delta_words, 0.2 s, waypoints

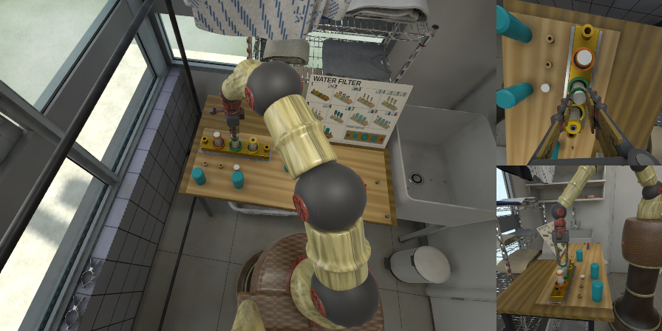R -62 919 617, 0 100 1, -4 -1 100, 27. Base. Camera 1070, 0 90 44, 100 0 0

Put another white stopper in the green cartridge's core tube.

R right 1 down 13 near 4 tipaway 0 close 26 B500500500
